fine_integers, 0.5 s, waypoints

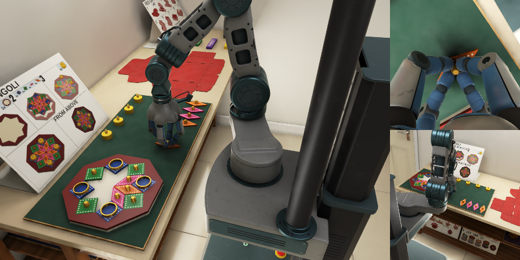R 370 -98 34, 0 0 -100, -8 100 0, 15, tips 0 -17 157, 16 0 158, 0 18 158, -15 0 158. Base. Camera 7 636 665, 27 -76 -59, -95 -31 -4
37021,-9758,3424,1270,-31347,-20,1533,0,-1682,15682,1578,0,15779,0,1751,15777,-1516,0,15789,0,0,0

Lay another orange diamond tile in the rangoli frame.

37370,-9032,4166,1267,-31332,-18,0,0,-982,15482,678,0,15279,0,651,15277,-516,0,15289,16,0,-2
